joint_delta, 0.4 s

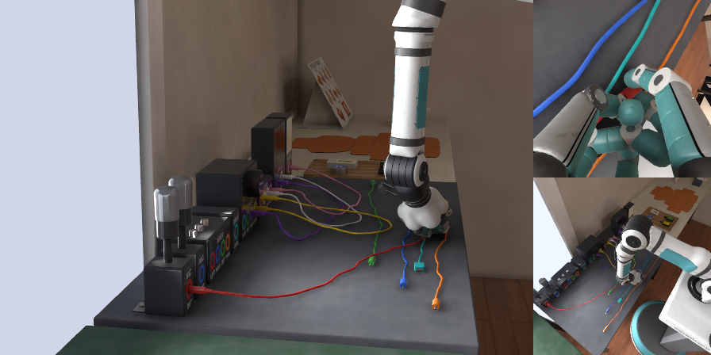R joints -12 67 112 124 -46 70, 381 -82 4, -24 -67 -70, -97 12 22, 17, tips 0 13 126, 18 -7 149, 10 15 148, 15 -10 104, 22 8 80. Torso joints 813. Base. Camera 406 1730 519, 18 -96 -21, -98 -19 0

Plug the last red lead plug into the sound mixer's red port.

R498485518479511501501t500514475i488506494m489484489r497493489l498498513 B500500500
